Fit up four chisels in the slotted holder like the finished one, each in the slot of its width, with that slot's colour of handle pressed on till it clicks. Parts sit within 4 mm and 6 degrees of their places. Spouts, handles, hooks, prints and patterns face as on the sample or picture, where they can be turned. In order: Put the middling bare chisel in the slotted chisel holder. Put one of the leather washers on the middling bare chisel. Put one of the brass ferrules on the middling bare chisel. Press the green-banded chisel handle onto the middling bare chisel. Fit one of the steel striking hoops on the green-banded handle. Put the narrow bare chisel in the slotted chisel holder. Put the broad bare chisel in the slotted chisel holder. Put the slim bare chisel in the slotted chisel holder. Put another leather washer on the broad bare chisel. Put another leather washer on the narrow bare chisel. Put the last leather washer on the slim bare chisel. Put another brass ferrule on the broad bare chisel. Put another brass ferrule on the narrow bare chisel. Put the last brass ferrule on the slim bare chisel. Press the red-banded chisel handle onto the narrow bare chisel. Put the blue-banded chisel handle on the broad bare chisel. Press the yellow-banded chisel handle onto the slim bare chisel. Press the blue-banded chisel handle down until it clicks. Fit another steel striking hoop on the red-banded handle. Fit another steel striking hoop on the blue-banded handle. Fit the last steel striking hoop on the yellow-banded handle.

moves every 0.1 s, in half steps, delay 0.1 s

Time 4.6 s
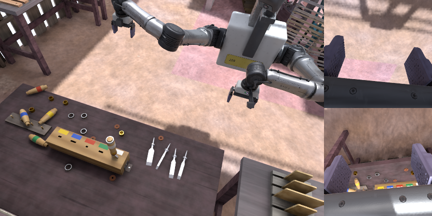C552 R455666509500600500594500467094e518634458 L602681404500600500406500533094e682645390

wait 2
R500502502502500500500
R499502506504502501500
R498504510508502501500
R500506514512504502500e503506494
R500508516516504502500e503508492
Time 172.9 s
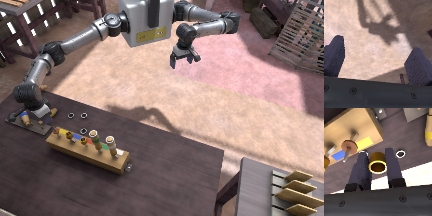C552 R381699381501600501419500559025e374671458 L535678465500600500411500455094e600642513

R533496471500496502500
R514516488
R505522497
R500518500
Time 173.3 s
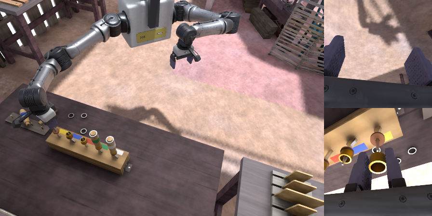C552 R387699375500600501418500557024e379672454 L535678465500600500411500455094e600642513

hold
hold
hold
R498506500
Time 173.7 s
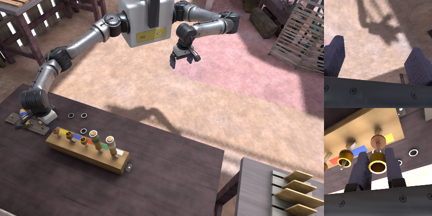C552 R387700375500600501418500557024e379672454 L535678465500600500411500455094e600642513

R498512500
R500516500
R500518500
R500528500
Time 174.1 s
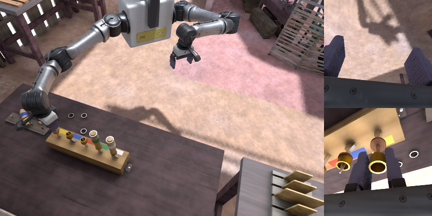C552 R387703375500600501418500557024e379673455 L535678465500600500411500455094e600642513

R500536500
R500536500
R500530502500500500516
R500518500
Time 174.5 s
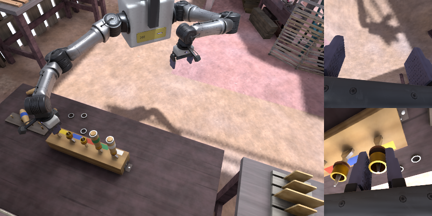C552 R387710375500600501418500557024e378676455 L535678465500600500411500455094e600642513

hold
hold
hold
hold
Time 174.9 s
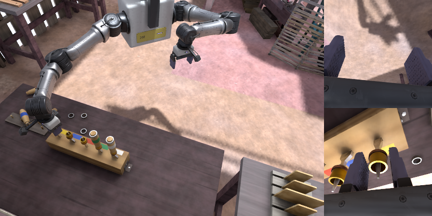C552 R387711375500600501418500557040e378676456 L535678465500600500411500455094e600642513

hold
hold
R505490507
R512480516500500500509
R517466531
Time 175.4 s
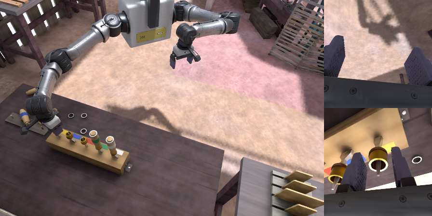C552 R388709377500600501418500557040e377675456 L535678465500600500411500455094e600642513

R518460541
R502472549498502502500
R481492556495506503500
R455512568493510507500
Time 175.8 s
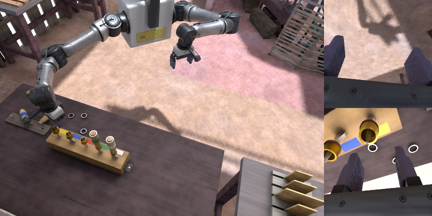C552 R389704386498600499419500558049e368673464 L535678465500600500411500455094e600642513

R437522581490510511500
R425528592490512513500
R420530595488512512500
R420530595488512510500
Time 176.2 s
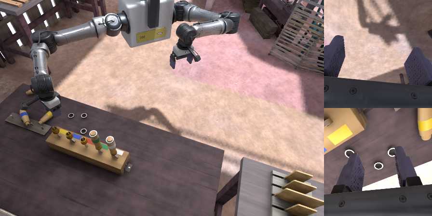C552 R375709404489599491424498565049e353661485 L535678465500600500411500455094e600642513

R422530597488512510500e461424605
R422532597488514512500
R422532595488514512500
R420530597488514512500
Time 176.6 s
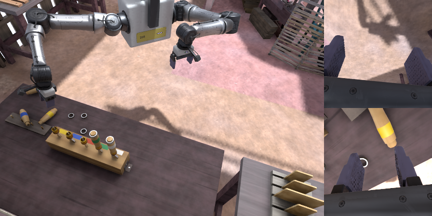C552 R359716423480597484430497572049e347646505 L535678465500600500411500455094e600642513

R420528597488512512500
R422530597488512512500e500458579
R422532597488512512500e500472579
R422530595488514512500e503478573
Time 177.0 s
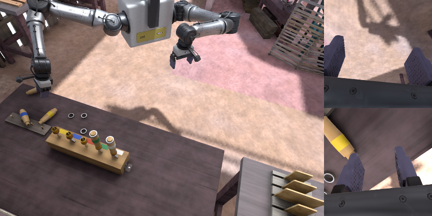C552 R342722443470593478437498578049e346636523 L535678465500600500411500455094e600642513

R424528596488512512500e505480570
R430526586490512513500e504490563
R440522576492510511500e502502555
R457518552493508507500e502504541
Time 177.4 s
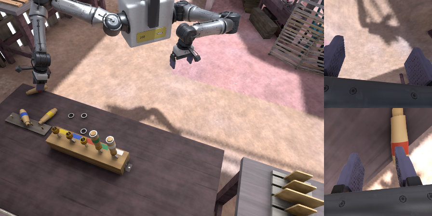C552 R328728461461588474444500583049e347634536 L535678465500600500411500455094e600642513

R472510534495504505500e502502527
R488504514e500502512
R495500505
hold
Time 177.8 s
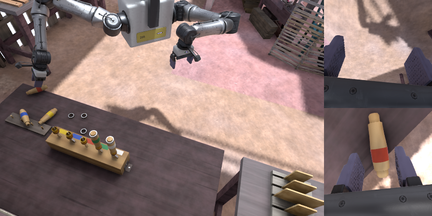C552 R324729466458586472445500584049e347635540 L535678465500600500411500455094e600642513

hold
R498510498
R497520495
R497530495
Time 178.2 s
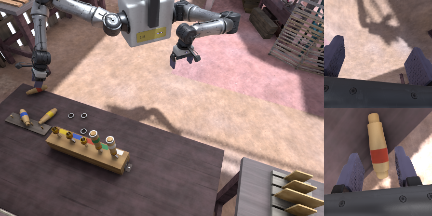C552 R324731465458587473445500584049e347636538 L535678465500600500411500455094e600642513

R497534495
R495538495
R495536495
R494532497e494526489
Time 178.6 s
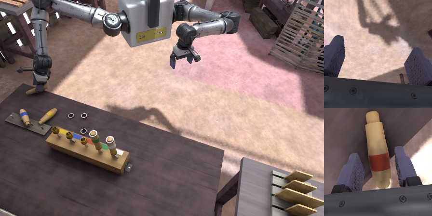C552 R323738464458587473445500584049e345640535 L535678465500600500411500455094e600642513

R496526497e495520495
R498514498e497514495
R500504500
hold
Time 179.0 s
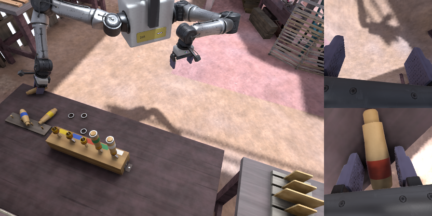C552 R323742464458587473445500584049e344643534 L535678465500600500411500455094e600642513

R500500500500500500460
R500500500500500500460
R500500500500500500460
hold
R500500500500500500460
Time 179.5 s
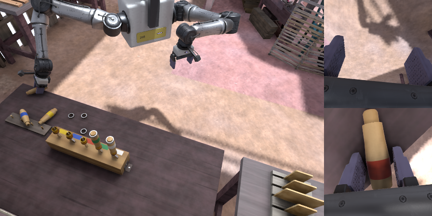C552 R323742464458587473445500584035e344643534 L535678465500600500411500455094e600642513

R500500500500500500465
hold
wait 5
R502486502
R506472501
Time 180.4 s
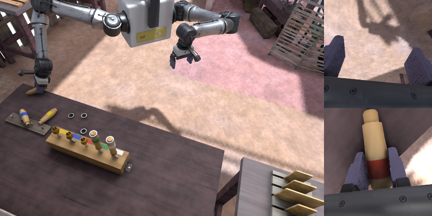C552 R323741464458587473445500584032e345643534 L535678465500600500411500455094e600642513

R512456498501502496500
R522448487499506492500e509470505
R537450467500510484500e507476493
R555460446500514474500e502490476
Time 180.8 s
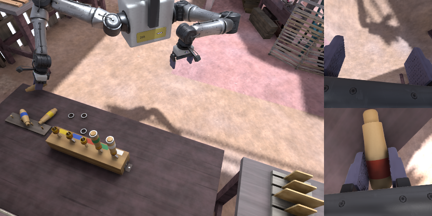C552 R327731462462589474449503586032e346637535 L535678465500600500411500455094e600642513

R574464427499518465500e498504461
R584460414500522462500e495514455
R589458411500524460500e494524450
R591456409499524457500e492534448
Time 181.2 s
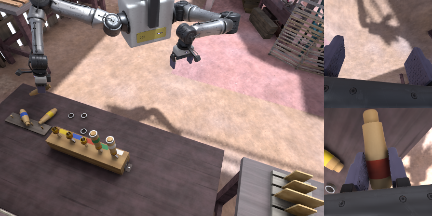C552 R344723445483596478464514592032e346639526 L535678465500600500411500455094e600642513

R591456409499524457500
R591454407499524457500
R589454409501524458500
R589452407499524457500
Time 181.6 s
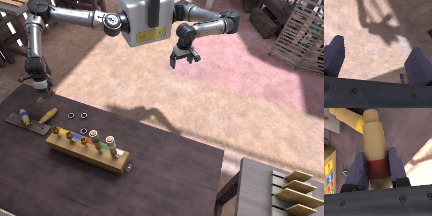C552 R362714426509597479486522597032e345647514 L535678465500600500411500455094e600642513

R589454409499524457500
R591454407499524457500
R589452409499522457500
R589450407499522457500
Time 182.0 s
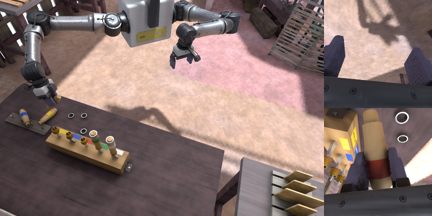C552 R381704408534591475510523597032e347655499 L535678465500600500411500455094e600642513

R587450406499524457500
R589452407498524459500
R589450407498524459500
R587450406499524457500
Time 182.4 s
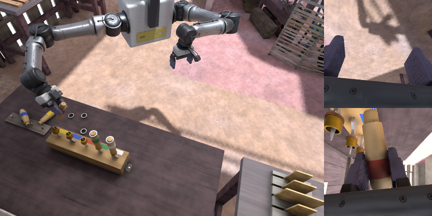C552 R399694388554578467532517593032e354662483 L535678465500600500411500455094e600642513

R585450406499524457500
R585450408498524459500
R578454415500522462500
R568462426499520467500e547512445
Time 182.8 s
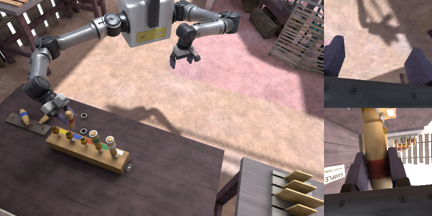C552 R416684370568560457550505587032e365669468 L535678465500600500411500455094e600642513

R549482447500514476500
R530500466498510486500
R510520485
R503524496498502498500
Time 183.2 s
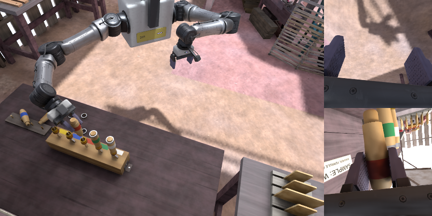C552 R423683362571551452557499582032e370670462 L535678465500600500411500455094e600642513

R500518500
R500506500500500500500
hold
hold
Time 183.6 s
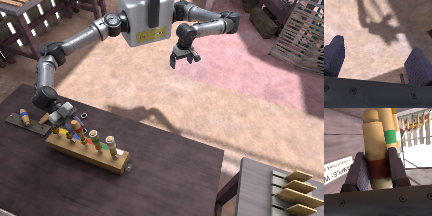C552 R424685362571550451557499582032e370671463 L535678465500600500411500455094e600642513

R498506500502500502500
R500510500503500507500
R500514500
R500516500
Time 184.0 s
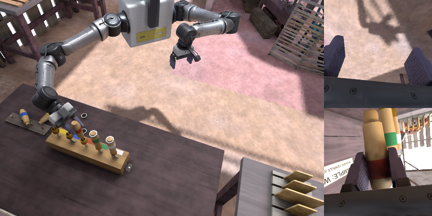C552 R423687362570553452557499582032e370671462 L535678465500600500411500455094e600642513

R500524502
R500528502
R500532500
R500532500
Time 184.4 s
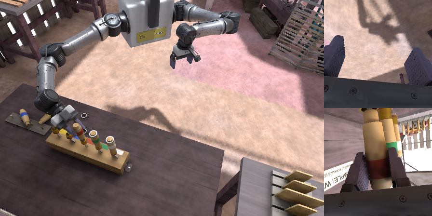C552 R423692362570553452557499582032e370673463 L535678465500600500411500455094e600642513

R500526500
R500520502
R498520502
R500526502
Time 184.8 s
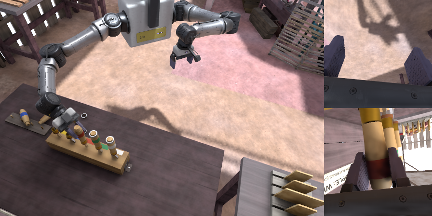C552 R423695362571552452557499582032e369674463 L535678465500600500411500455094e600642513

R500532502
R502536502
R502538502
R500536502
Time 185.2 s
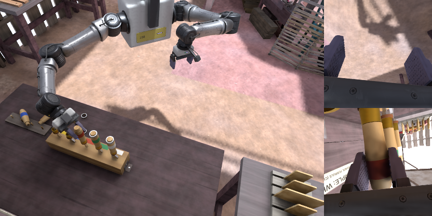C552 R423695362572551452556499583032e369674464 L535678464500600500411500455094e600642513

R500530502
R502522502
R502514502
R500504500
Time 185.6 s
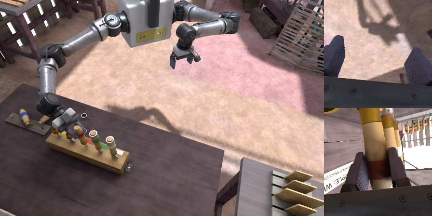C552 R423695362571551452557499582032e369674463 L535678465500600500411500455094e600642513

R500496500
R500490500503500505500
R498490500
hold
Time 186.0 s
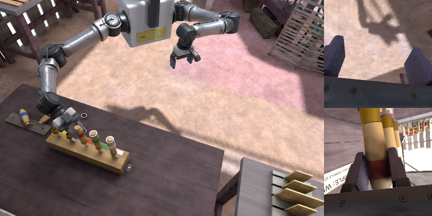C552 R424694362570553452557499582032e370674463 L535678465500600500411500455094e600642513

hold
hold
R498502502498500500500
R497506504496500499515
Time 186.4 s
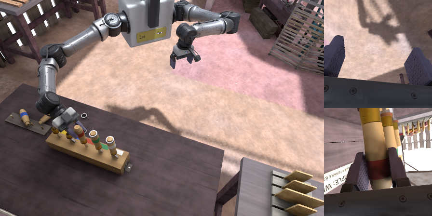C552 R424694362570552452557499582032e370674463 L535678465500600500411500455094e600642513

R499508504496500499500
hold
hold
hold
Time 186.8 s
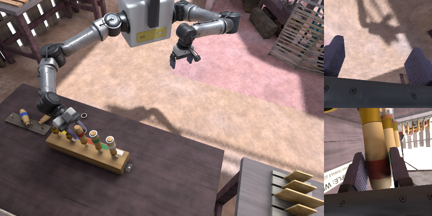C552 R423695362571551451557501582045e369674464 L535678465500600500411500455094e600642513

R500500500
hold
hold
R491494507
R479486515
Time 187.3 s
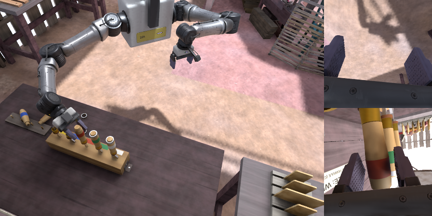C552 R423695362571551451557501582047e369674464 L535678465500600500411500455094e600642513

R459474528500500500503
R444466538
R430470544502502502500
R424486547503504505500
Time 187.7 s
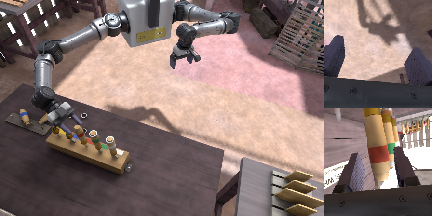C552 R414689368570551451557501582050e361669472 L535678465500600500411500455094e600642513

R415510550507506507500
R407532550511508510500
R401544551512508512500
R395548552514510514500
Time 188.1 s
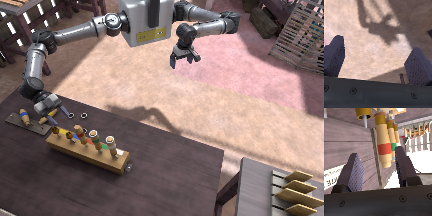C552 R397692378565558451561500579050e354662483 L535678465500600500411500455094e600642513

R392550554514510514500e474476553
R392550556514512514500e478478549
R396548557514512512500
R394550556514510514500
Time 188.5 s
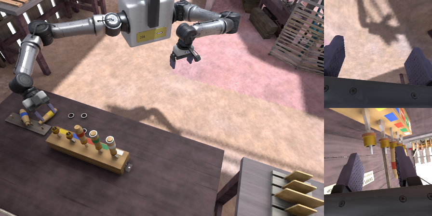C552 R375702390555568452567498574050e349657494 L535678465500600500411500455094e600642513

R392548554514510514500
R392550554514510514500
R394550556514512514500
R394550556514512514500
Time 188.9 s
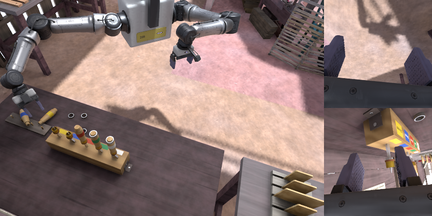C552 R353712401545578456572498569050e347654499 L535678465500600500411500455094e600642513

R394548556514512514500
R396548555514510514500
R405544550512510512500
R416538544510508512500
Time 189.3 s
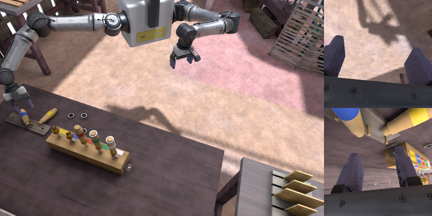C552 R331722413533585460578499563050e347654501 L535678465500600500411500455094e600642513

R440526531509506509500
R465516519
R485508508504502503500
hold
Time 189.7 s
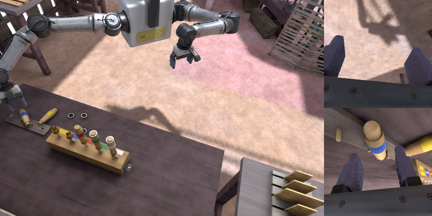C552 R320727418528589463580500560050e347655500 L535678465500600500411500455094e600642513

R498500500
hold
hold
R505508497
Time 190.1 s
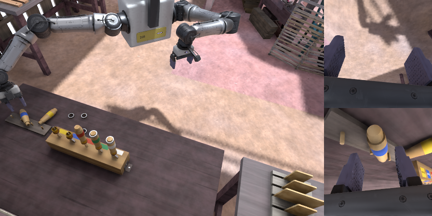C552 R320727418527589464580500560050e347655500 L535678465500600500411500455094e600642513

R507518493
R510528487
R510532485
R510534485
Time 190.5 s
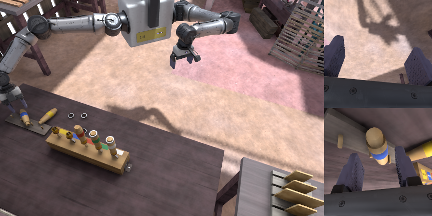C552 R321731417527589464580500560050e348658497 L535678465500600500411500455094e600642513

R508534487
R508530487
R508524489
R505514495
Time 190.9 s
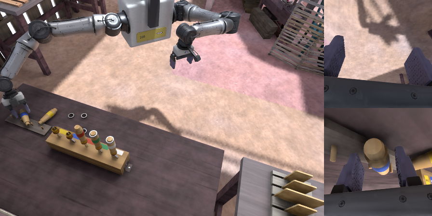C552 R323738414527589464580500560050e349661493 L535678465500600500411500455094e600642513

hold
hold
R500500500500500500460
R500500500500500500460
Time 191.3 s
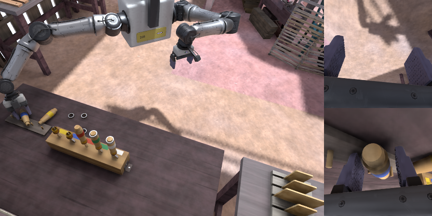C552 R324739414527589464580500560050e349661493 L535678465500600500411500455094e600642513

R500500500500500500460
hold
R500500500500500500460
hold
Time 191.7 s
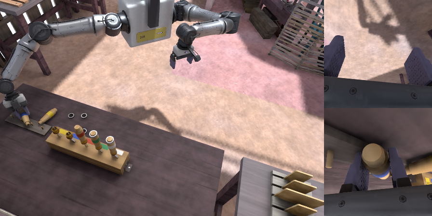C552 R324739414527589464580500560032e349661493 L535678465500600500411500455094e600642513

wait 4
R495488503
R493472509500498502500
R492456513497496504500
R498448510495492507500
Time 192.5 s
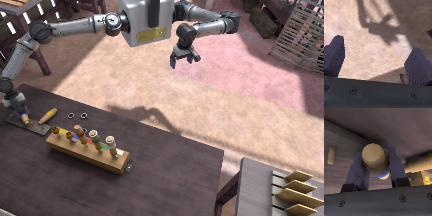C552 R323735415527589464580501560031e348659496 L535678465500600500411500455094e600642513

R517446497491482517500
R538448480488470526500
R558442465484460536500
R565436458481454542500
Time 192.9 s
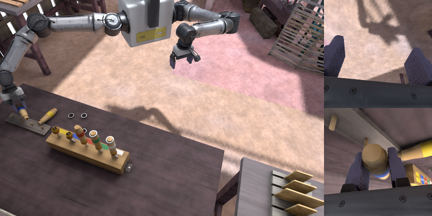C552 R327725413520590461568516571031e347652502 L535678465500600500411500455094e600642513

R570432456479450545500
R572432456478450547500
R572434455478450547500e508466499
R572438455478450547500
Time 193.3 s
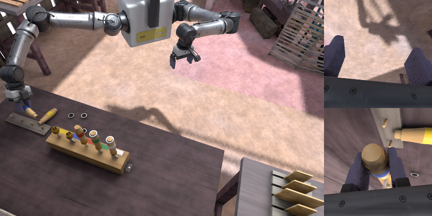C552 R342711404505588453531544585031e348645503 L535678465500600500411500455094e600642513

R572440455478448547500
R574440455479450545500
R574446455479450545500
R574450453478450547500
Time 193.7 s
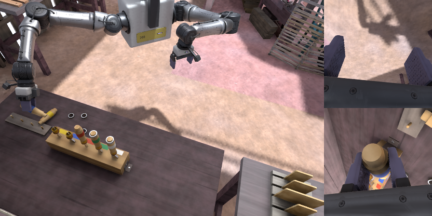C552 R357699395496580440483558579031e349642501 L535678465500600500411500455094e600642513

R574452453478448547500
R576456455478448547500
R576458455478450547500
R578462455478450547500
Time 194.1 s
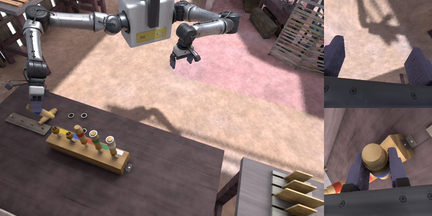C552 R372689386495568427438555556031e350645495 L535678465500600500411500455094e600642513

R578464455479450545500
R576468455479450545500
R576470455479450545500
R577472457479450545500
